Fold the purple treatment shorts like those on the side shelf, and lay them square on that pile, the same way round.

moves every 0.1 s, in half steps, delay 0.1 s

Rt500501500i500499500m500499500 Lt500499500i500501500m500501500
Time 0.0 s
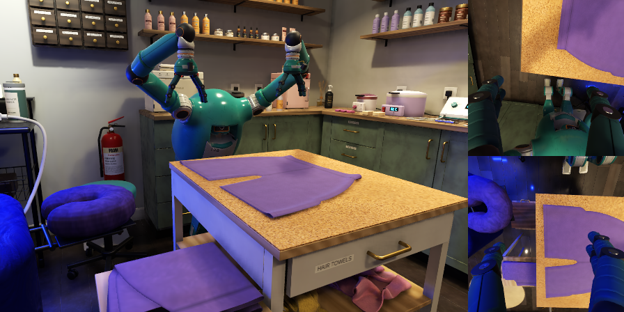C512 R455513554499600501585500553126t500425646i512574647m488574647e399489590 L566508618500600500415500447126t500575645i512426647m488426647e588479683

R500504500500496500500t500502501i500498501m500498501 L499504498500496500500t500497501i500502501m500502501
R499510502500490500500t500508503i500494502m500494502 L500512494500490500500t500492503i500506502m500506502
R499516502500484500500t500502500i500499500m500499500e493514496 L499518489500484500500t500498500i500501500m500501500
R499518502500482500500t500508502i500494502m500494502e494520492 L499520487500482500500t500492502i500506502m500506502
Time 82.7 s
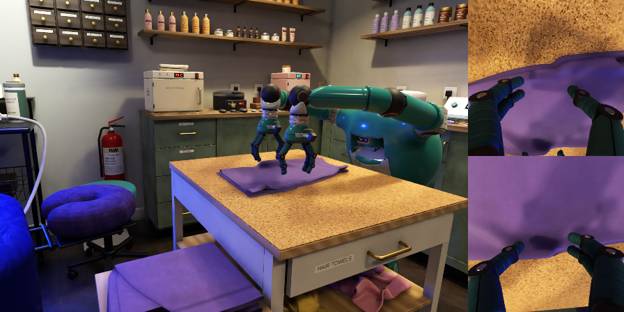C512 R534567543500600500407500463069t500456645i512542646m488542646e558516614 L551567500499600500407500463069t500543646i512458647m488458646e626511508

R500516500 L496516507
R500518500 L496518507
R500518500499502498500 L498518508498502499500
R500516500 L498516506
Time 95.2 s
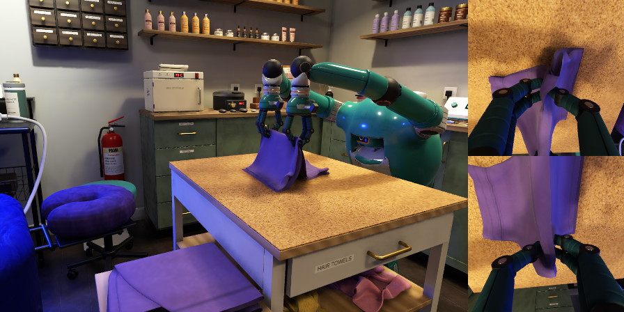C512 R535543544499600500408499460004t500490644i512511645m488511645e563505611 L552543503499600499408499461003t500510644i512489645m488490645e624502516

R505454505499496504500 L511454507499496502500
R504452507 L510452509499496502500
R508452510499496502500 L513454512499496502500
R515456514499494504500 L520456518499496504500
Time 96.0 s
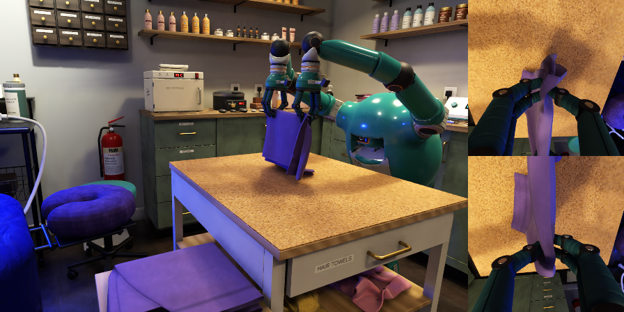C512 R540524550494600498411494454004t500490644i512511645m488511645e564494617 L560524510494600497411494455003t500510644i512489645m488491645e635488511

R523464521499494504500 L531464523499494504500
R522464518499494504500e505472526 L529466524499496504500
R522466518497496503500e506466531 L529466522499496504500
R520468520498496501500 L527468522497494503500
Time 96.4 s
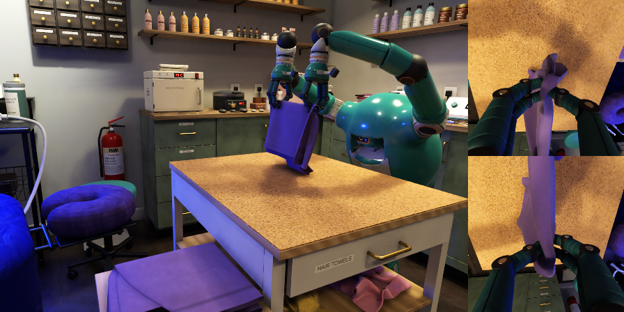C512 R545516554491600496414490451004t500490644i512511645m488511645e564489624 L566516515491600495413490451003t500510644i512489645m488491645e642483508

R518470517499494502500 L525470521498494501500
R517472515499496502500 L522474518499496502500e520478501
R517476513499496502500 L521476516499496502500
R515478512499496502500 L521476514499496502500
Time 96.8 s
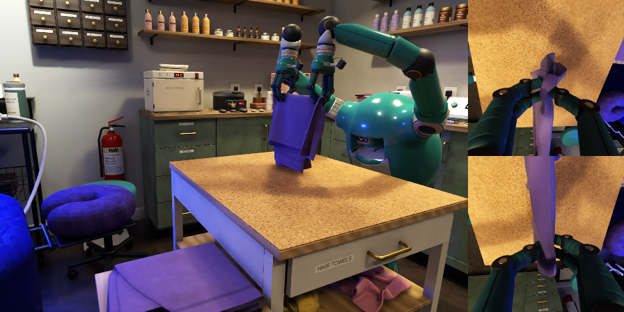C512 R548510557490599494415488448004t500490643i512511645m488511645e565485627 L571510519489599494415488448003t500510644i512489645m488491645e646479508

R511482511498498501500 L517482513499498502500
R507488506498498501500 L509490506
hold
L500498500
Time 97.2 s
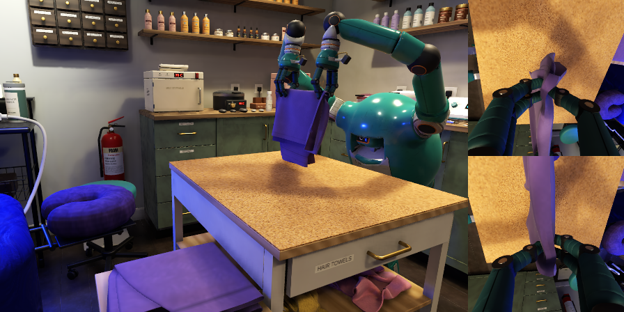C512 R550507559489599493417486447004t500490643i512511645m488511645e565484629 L574507522488599493416486447003t500510644i512489645m488491645e648477508

hold
hold
hold
hold
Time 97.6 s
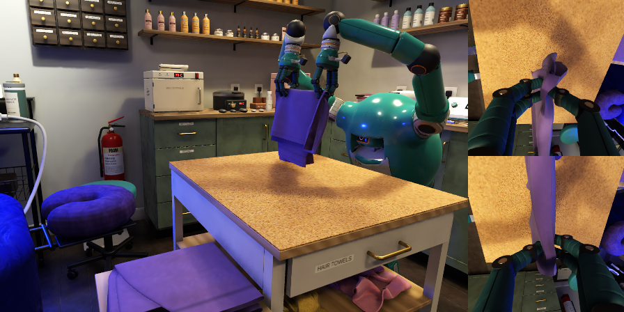C512 R550507559489599493417487447004t500490643i512511645m488511645e565484629 L574507522488599493416487447003t500510644i512489645m488491645e648477508

hold
hold
hold
hold
